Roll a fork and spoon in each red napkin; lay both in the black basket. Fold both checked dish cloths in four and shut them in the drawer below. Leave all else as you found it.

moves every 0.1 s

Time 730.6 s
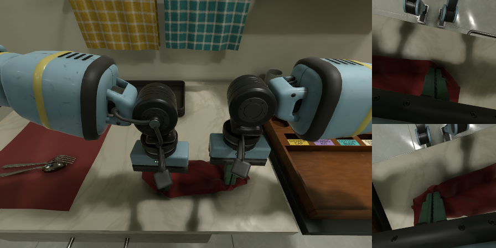C546 R532597297500598482400500504002e607533290 L493600295499598482400500504002e420523293 E500545

R500502499508500500500 L500501499508500500500
R500503498516500499500 L499502499515500499500
R500503497519500499500 L499501498518500499500
R499502498519500500500 L499501498519499499500e505481495
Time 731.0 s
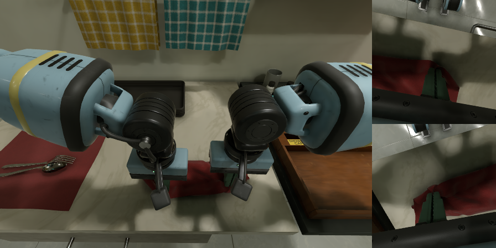C546 R532598297501600501400501504002e608531289 L493600294500600500400500504002e420519292 E500545

R500502498518500500500 L500501498519499499500
R500502498518500499500e495489501 L500500498518500499500
R500502498519500499500 L500500498518500500500
R499501498517500499500 L500500498517500500500
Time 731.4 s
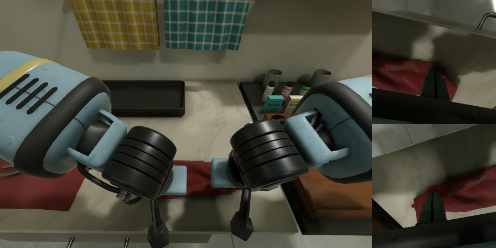C546 R532599296501596528400500504002e606527289 L493600293501596528400500504002e425513291 E500545

R500500498510500500500 L501499499511500499500
R500500499504500500500
L499500500
hold
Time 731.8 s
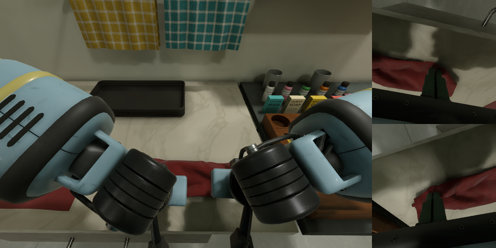C546 R532599295502593538400500504002e604527290 L493600293502593537400501504002e427512291 E500545

hold
R502500500500500500524 L499501500500500500524
R503499499499500500526 L497500499499500500526
R503494495496500500500 L497494495496500500500
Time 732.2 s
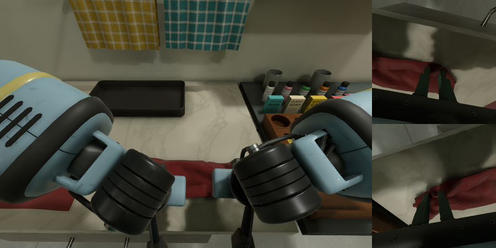C546 R532599295502593537400500504025e605527290 L492600293502593536400501504025e426512291 E500545

R503488491493500500505 L497487491493500501505e492491494
R503486489491500500500 L497485489491500501500e490490493
R504486490490499500505 L496486490491499500505e488492493
R507490496492492499500 L492489497492493499500
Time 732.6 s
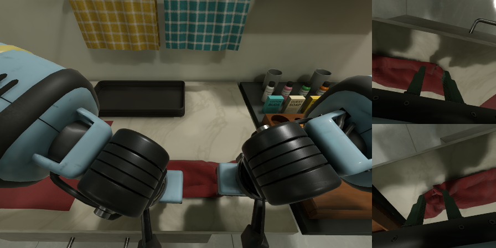C546 R534593291501597525400500503035e608524287 L491594289501597525400501503035e422508288 E500545

R511493502494485499505 L487492504494486499505
R513495504494483498500 L485494507495483498500e478512497
R514495505495482498505 L485494507495482498505e477515498
R514494505495482498500 L484494507495482498500
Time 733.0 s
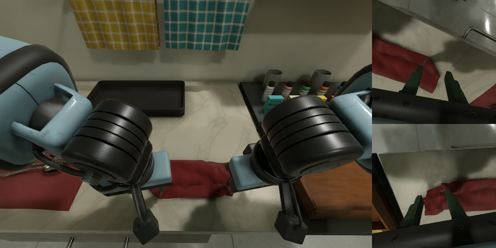C546 R539590292498599517402502479045e617525282 L485591291499599517402503480045e412512286 E500545

R514494505495482498505 L485494507495482498505
R514495505495482498500 L485494506494482499500
R514495505495483498505 L485494507495482499505
R514494505494483497500 L486494507495482498500
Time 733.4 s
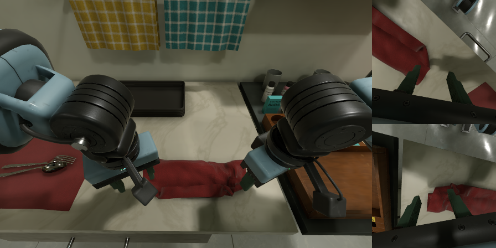C546 R545588294497600509411502454055e623527277 L478589294498600508412502453055e405513283 E500545

R514494505494482497505e506499494 L486494506495482498505
R514495505495482498500e507499493 L485494507495483498500
R514495504496484498500 L486494506495484499500
R509497502497490499500 L492496504497490499500
